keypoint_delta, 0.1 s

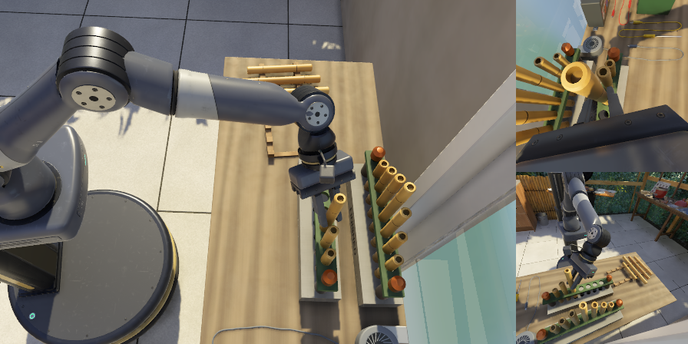R 160 728 269, 25 76 -59, -92 0 -39, 21. Base. Camera 903, 3 89 45, 100 -3 0

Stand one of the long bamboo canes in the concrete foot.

R500517500481499492519500508 B500500500
